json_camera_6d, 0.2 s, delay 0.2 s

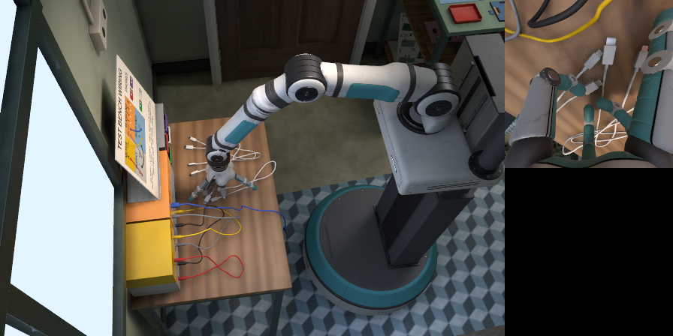R -108 64 1759, 1 50 87, -18 -85 49, 26, tips 0 -21 132, 112 -37 130, 12 17 132, -12 17 132, -111 -36 131. Base. Camera 2360, 0 -50 -87
{"arm": {"position": [-0.108, 0.064, 1.759], "rotation": [-0.984, 0.160, -0.082, -0.180, -0.853, 0.491], "gripper": 0.026, "thumb": [0.000, -0.021, 0.132], "index": [0.112, -0.037, 0.130], "middle": [0.012, 0.017, 0.132], "ring": [-0.012, 0.017, 0.132], "little": [-0.111, -0.036, 0.131]}, "base": [0.000, 0.000, 0.000]}

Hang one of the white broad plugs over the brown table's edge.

{"arm": {"position": [-0.108, 0.073, 1.777], "rotation": [-0.984, 0.159, -0.084, -0.180, -0.853, 0.491], "gripper": 0.028, "thumb": [0.000, -0.022, 0.133], "index": [0.113, -0.037, 0.129], "middle": [0.013, 0.018, 0.133], "ring": [-0.013, 0.018, 0.133], "little": [-0.113, -0.037, 0.129]}, "base": [0.000, 0.000, 0.000]}
